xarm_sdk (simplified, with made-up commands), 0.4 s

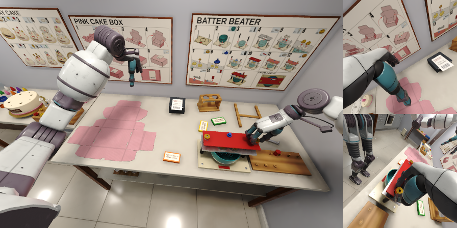R 503 -360 197, 1 -1 -100, -12 99 -1, 23, tips 23 35 153, 34 79 154, 9 78 155. L 743 286 348, 0 0 -100, -100 0 0, 119, tips 21 13 152, 30 -130 154, 6 -130 154. Base. Camera 108 9 748, 68 8 -73, 12 -99 0
right.set_servo_cartesian([503.2, -359.8, 197.1, -179.5, 0.4, -173.0])
right.set_gripper_position(166)
right.move_thumb(23.1, 34.9, 153.5)
right.move_index(34.1, 78.7, 154.2)
right.move_middle(8.9, 78.3, 154.6)
left.set_servo_cartesian([742.9, 286.3, 347.5, 180.0, 0.0, -90.0])
left.set_gripper_position(850)
left.move_thumb(21.4, 13.5, 151.9)
left.move_index(29.9, -129.6, 153.6)
left.move_middle(5.8, -130.1, 154.5)
base.move(0.0, 0.0, 0.0)

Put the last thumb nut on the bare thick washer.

right.set_servo_cartesian([503.1, -359.1, 196.6, -179.6, -0.1, -134.6])
right.set_gripper_position(223)
right.move_thumb(21.7, 31.9, 153.2)
right.move_index(34.1, 82.7, 154.2)
right.move_middle(8.9, 84.0, 154.8)
left.set_servo_cartesian([742.8, 286.7, 347.9, 180.0, 0.0, -90.0])
